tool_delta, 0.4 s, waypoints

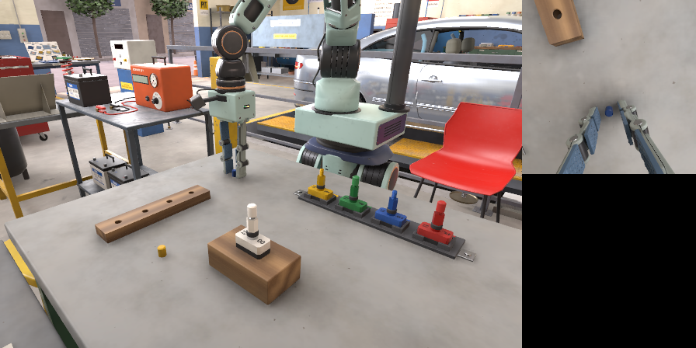R -66 296 735, 0 100 0, -73 0 68, 33. Base. Camera 1201, 0 39 92, 100 1 0

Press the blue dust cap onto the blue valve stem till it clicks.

R500500500499500501467 B500500500
